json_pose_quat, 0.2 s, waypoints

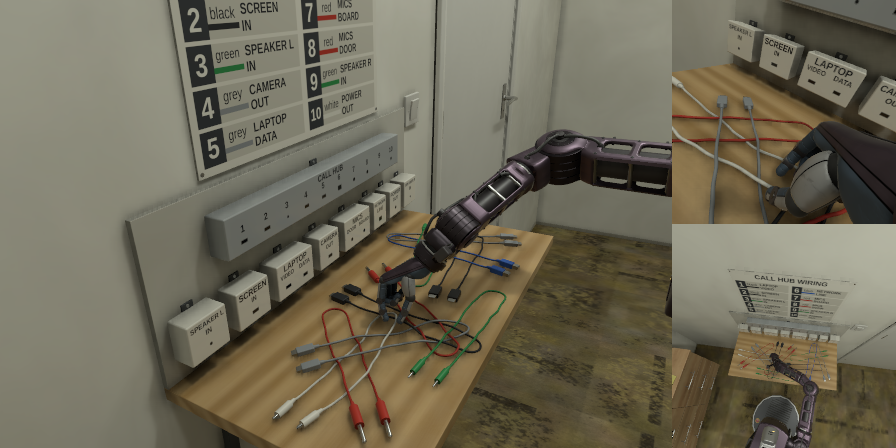R 496 227 890, -18 37 -91, 91 42 -1, 6, tips 12 26 104, 13 53 106, 5 37 63, -8 34 55, -18 33 50. Base. Camera -29 822 1422, 69 -61 -40, -68 -73 -5
{"arm": {"position": [0.496, 0.227, 0.890], "rotation": [0.177, -0.527, -0.824, -0.110], "gripper": 0.006, "thumb": [0.012, 0.026, 0.104], "index": [0.013, 0.053, 0.106], "middle": [0.005, 0.037, 0.063], "ring": [-0.008, 0.034, 0.055], "little": [-0.018, 0.033, 0.050]}, "base": [0.000, 0.000, 0.000]}

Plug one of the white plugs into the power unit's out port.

{"arm": {"position": [0.495, 0.229, 0.880], "rotation": [0.176, -0.526, -0.825, -0.111], "thumb": [0.011, 0.025, 0.104], "index": [0.013, 0.053, 0.105]}}
